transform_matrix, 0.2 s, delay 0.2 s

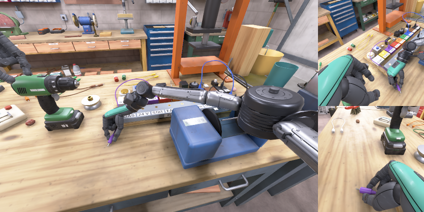R 444 151 15, -48 19 -86, 31 95 4, 3, tips 17 33 125, 16 58 126, 7 44 74, -10 40 66, -21 39 59. L 427 297 282, -15 -45 -88, -95 31 0, 10, tips 15 -29 125, 16 -65 125, 6 -43 74, -10 -40 66, -22 -39 60. Base. Head -4 33. Camera 142 -6 408, 77 -5 -64, -6 -100 1
right matrix: -0.820 0.308 -0.482 0.444 0.246 0.951 0.190 0.151 0.517 0.037 -0.855 0.015; gripper: 0.003; thumb: 0.017 0.033 0.125; index: 0.016 0.058 0.126; middle: 0.007 0.044 0.074; ring: -0.010 0.040 0.066; little: -0.021 0.039 0.059
left matrix: -0.272 -0.951 -0.147 0.427 -0.838 0.309 -0.451 0.297 0.474 0.000 -0.881 0.282; gripper: 0.010; thumb: 0.015 -0.029 0.125; index: 0.016 -0.065 0.125; middle: 0.006 -0.043 0.074; ring: -0.010 -0.040 0.066; little: -0.022 -0.039 0.060
base: 0.000 0.000 0.000
head: -0.065 0.568

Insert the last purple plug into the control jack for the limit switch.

right matrix: -0.818 0.308 -0.485 0.444 0.245 0.951 0.190 0.151 0.520 0.037 -0.853 0.019; gripper: 0.000; thumb: 0.016 0.048 0.120; index: 0.018 0.045 0.121; middle: 0.007 0.044 0.068; ring: -0.010 0.040 0.061; little: -0.021 0.039 0.055
left matrix: -0.272 -0.951 -0.147 0.428 -0.837 0.309 -0.451 0.297 0.474 0.001 -0.880 0.282; thumb: 0.016 -0.029 0.125; index: 0.016 -0.064 0.125; little: -0.021 -0.039 0.060
